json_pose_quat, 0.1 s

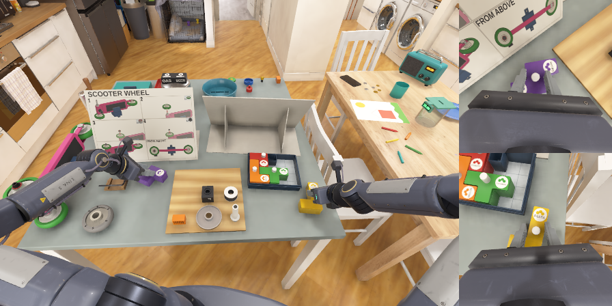R 546 -187 56, 54 24 -81, 41 -91 0, 38. L 506 444 56, 54 -28 -79, -47 -88 0, 38. Base. Head 13 47. Camera 51 19 733, 66 15 -73, 22 -98 0
{"right": {"position": [0.546, -0.187, 0.056], "rotation": [0.064, -0.929, -0.200, -0.305], "gripper": 0.038}, "left": {"position": [0.506, 0.444, 0.056], "rotation": [0.076, 0.918, -0.229, 0.316], "gripper": 0.038}, "base": [0.000, 0.000, 0.000], "head": [0.220, 0.821]}

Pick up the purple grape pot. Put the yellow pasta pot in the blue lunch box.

{"right": {"position": [0.545, -0.188, 0.056], "gripper": 0.000}, "left": {"position": [0.505, 0.444, 0.055], "gripper": 0.000}, "head": [0.218, 0.821]}
